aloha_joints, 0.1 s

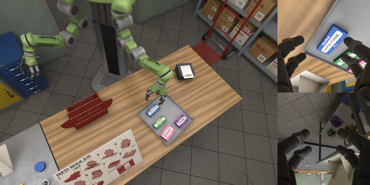R joints 14 -19 83 70 45 -128 -44, 557 -321 981, 51 -14 -85, 25 97 0, 49, tips 19 -33 147, 18 33 146, -18 33 147, -18 -33 146. L joints 51 10 76 35 78 -151 -70, 448 551 945, 25 -8 -96, 0 100 -8, 71, tips 19 44 146, 18 -44 147, -18 -44 147, -18 44 147. Torso joints 622. Base. Camera 978 561 2009, -46 -11 -88, -30 95 4
[0.889, 0.172, 1.320, 0.611, 1.367, -2.634, -1.230, 0.57, 0.019, 0.044, 0.146, 0.018, -0.044, 0.147, -0.018, -0.044, 0.147, -0.018, 0.044, 0.147, 0.253, -0.323, 1.441, 1.226, 0.790, -2.230, -0.776, 0.39, 0.019, -0.033, 0.147, 0.018, 0.033, 0.146, -0.018, 0.033, 0.147, -0.018, -0.033, 0.146, 0.622, 0.000, 0.000, 0.000]

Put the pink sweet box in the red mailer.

[0.926, 0.440, 1.081, 0.551, 1.301, -2.613, -1.402, 0.57, 0.019, 0.044, 0.146, 0.018, -0.044, 0.147, -0.018, -0.044, 0.147, -0.018, 0.044, 0.147, 0.252, -0.323, 1.442, 1.224, 0.790, -2.231, -0.775, 0.39, 0.019, -0.033, 0.147, 0.018, 0.033, 0.146, -0.018, 0.033, 0.147, -0.018, -0.033, 0.146, 0.622, 0.000, 0.000, 0.000]
